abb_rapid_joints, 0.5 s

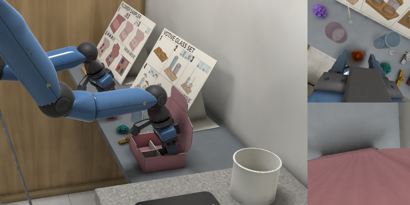R joints -22 22 65 -4 -69 15, 598 -29 22, 30 4 -95, 14 -99 0, 50. L joints 12 -12 112 -8 -74 17, 445 321 73, 40 21 -89, 47 -88 0, 63. Torso joints 800. Base. Camera 220 -1407 848, 20 89 -41, 98 -20 5
T_ROB_R: MoveAbsJ [-21.5,21.8,64.6,-4.4,-69.1,14.6], vmax, fine, tool0;
T_ROB_R: g_MoveTo 49.9;
T_ROB_L: MoveAbsJ [11.8,-11.9,112.2,-7.6,-74.2,16.9], vmax, fine, tool0;
T_ROB_L: g_MoveTo 62.7;
Set_torso [800.2];
Set_base [0.0,0.0,0.0];

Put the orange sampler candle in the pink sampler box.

T_ROB_R: MoveAbsJ [-21.6,20.3,75.6,-4.2,-78.5,13.9], vmax, fine, tool0;
T_ROB_L: MoveAbsJ [11.9,-11.4,103.8,-7.7,-66.3,17.4], vmax, fine, tool0;
Set_base [-0.1,-0.1,0.0];
